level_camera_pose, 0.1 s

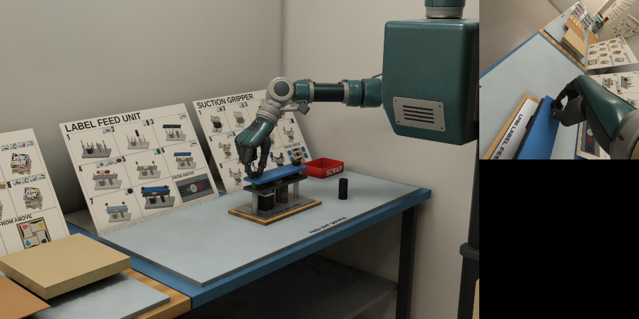R 39 461 1597, -1 100 1, -72 0 -70, 9, tips 15 31 124, 15 64 125, 7 44 63, -10 43 56, -22 41 51. Base. Camera 597, 0 26 97, 100 0 0
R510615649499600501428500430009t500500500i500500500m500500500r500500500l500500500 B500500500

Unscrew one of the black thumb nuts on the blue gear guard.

R509615649499600500468500405000t501515495i502485495m500501500l500500501
